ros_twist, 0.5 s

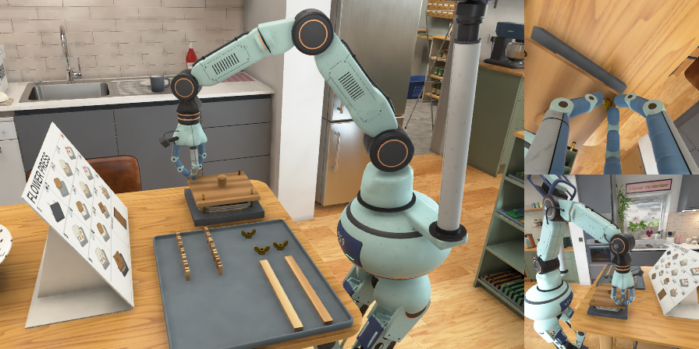R 500 -165 1036, 0 1 -100, 9 -100 -1, 16, tips 0 -21 146, 12 7 145, -9 9 144. Base. Camera 654 996 1545, -28 -87 -40, -96 29 2

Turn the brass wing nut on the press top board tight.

twist: {linear: {x: -0.006, y: -0.005, z: 0.000}, angular: {x: -0.01, y: 0.01, z: -0.76}}
gripper: {position: 0.019}
thumb: {thumb_x: 0.000, thumb_y: -0.002, thumb_z: 0.002}
index: {index_x: 0.000, index_y: 0.000, index_z: 0.000}
middle: {middle_x: -0.001, middle_y: -0.001, middle_z: 0.002}
cmd_vel: {linear: {x: 0.000, y: 0.000}, angular: {z: 0.000}}
